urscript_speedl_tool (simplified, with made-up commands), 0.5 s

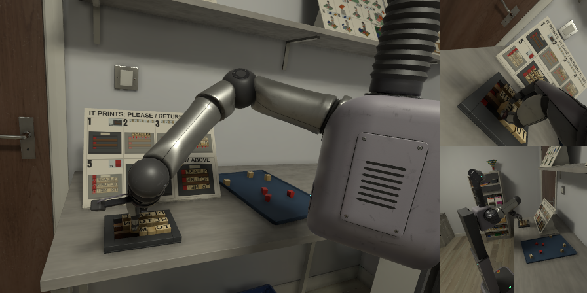R -166 329 553, -6 98 17, -37 -18 91, 8, tips 13 24 104, 13 52 105, 5 38 53, -8 37 47. Base. Camera 379, 2 23 97, 99 -10 0

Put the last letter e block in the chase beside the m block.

speedl(in_tool([-0.002, -0.006, 0.020, 0.11, 0.01, 0.00]), a=5)
rq_move(255)
set_thumb([0.000, 0.000, 0.000])
set_index([0.000, 0.000, 0.000])
set_middle([0.000, 0.000, 0.000])
set_ring([0.000, 0.000, 0.000])
set_base([0.000, 0.000, 0.000])
